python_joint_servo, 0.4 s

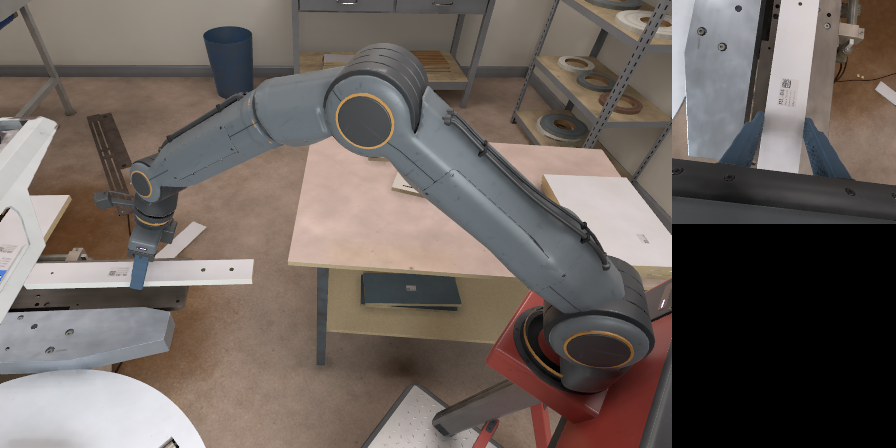R joints -21 49 78 15 34 146, 752 325 235, 27 26 -93, 69 -72 0, 55. Torso joints 716. Camera 87 505 939, 45 -56 -69, -76 -65 4
arm.servo_j([-0.367, 0.849, 1.355, 0.270, 0.596, 2.545])
arm.gripper.move(0.055)
torso.move(0.716)

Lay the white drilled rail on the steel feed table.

arm.servo_j([-0.393, 0.923, 1.317, 0.280, 0.550, 2.554])
arm.gripper.move(0.045)
